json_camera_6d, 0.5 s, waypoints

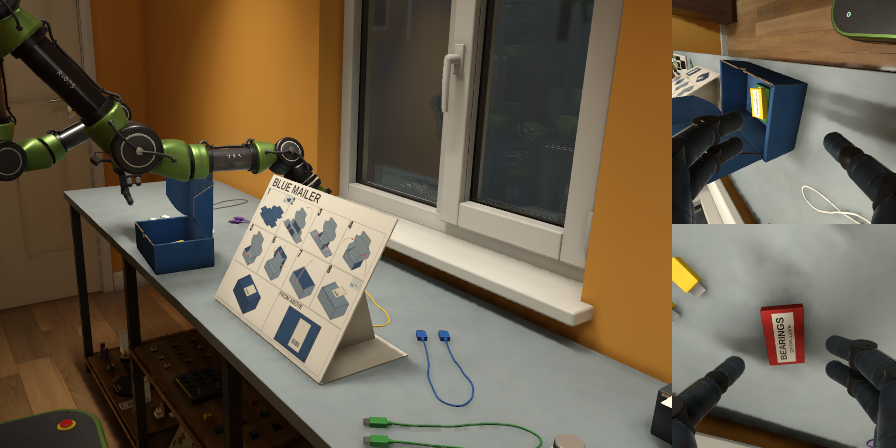R -45 50 1498, 4 90 44, -94 -12 32, 67, tips 0 -42 145, 12 42 147, -12 42 147. L -574 -93 1702, 40 81 -43, -37 58 73, 66, tips 0 42 145, 12 -41 147, -12 -41 146. Base. Camera 533, 2 -96 -28
{"right": {"position": [-0.045, 0.050, 1.498], "rotation": [-0.338, 0.429, -0.838, -0.940, -0.117, 0.319], "gripper": 0.067, "thumb": [0.000, -0.042, 0.145], "index": [0.012, 0.042, 0.147], "middle": [-0.012, 0.042, 0.147]}, "left": {"position": [-0.574, -0.093, 1.702], "rotation": [-0.837, 0.136, -0.530, -0.368, 0.577, 0.729], "gripper": 0.066, "thumb": [0.000, 0.042, 0.145], "index": [0.012, -0.041, 0.147], "middle": [-0.012, -0.041, 0.146]}, "base": [0.000, 0.000, 0.000]}

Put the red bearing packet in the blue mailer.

{"right": {"position": [-0.043, 0.099, 1.523], "rotation": [-0.337, 0.430, -0.838, -0.941, -0.115, 0.319], "gripper": 0.063, "thumb": [0.000, -0.041, 0.145], "index": [0.012, 0.039, 0.147], "middle": [-0.012, 0.039, 0.147]}, "left": {"position": [-0.574, -0.093, 1.702], "rotation": [-0.839, 0.142, -0.526, -0.362, 0.575, 0.734], "gripper": 0.066, "thumb": [0.000, 0.042, 0.145], "index": [0.012, -0.040, 0.147], "middle": [-0.012, -0.041, 0.146]}, "base": [0.000, 0.000, -0.001]}
